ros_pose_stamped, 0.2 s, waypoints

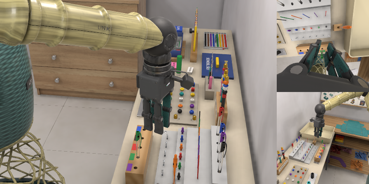R 619 -308 183, 1 0 -100, -49 -87 0, 22. Camera 598 -1085 744, -3 85 -52, 100 3 0
pose: {position: {x: 0.6190, y: -0.3085, z: 0.1832}, orientation: {x: 0.968, y: -0.253, z: 0.008, w: 0.000}}
gripper: {position: 0.0218}

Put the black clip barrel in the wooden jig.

pose: {position: {x: 0.7095, y: -0.3258, z: 0.1932}, orientation: {x: 0.970, y: -0.243, z: 0.008, w: 0.003}}
